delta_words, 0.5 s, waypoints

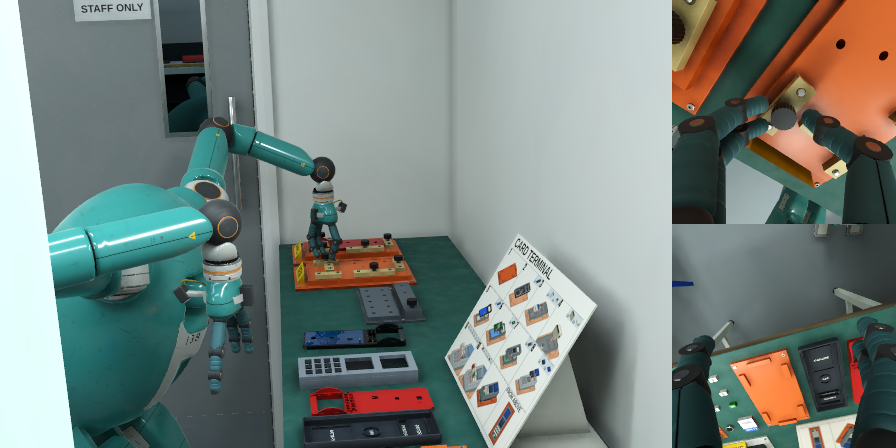R -190 549 1246, 0 100 1, 17 -1 99, 126, tips 0 -75 146, 12 74 147, -12 74 147. L -52 663 2233, 0 100 1, 67 0 -75, 30, tips 0 25 145, 12 -22 146, -12 -22 147. Base. Camera 720, -1 25 97, 100 4 0

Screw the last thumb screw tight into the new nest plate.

R right 0 L right 2 up 15 near 3 ccw 1t500499500i500499500m500499500 B500500500
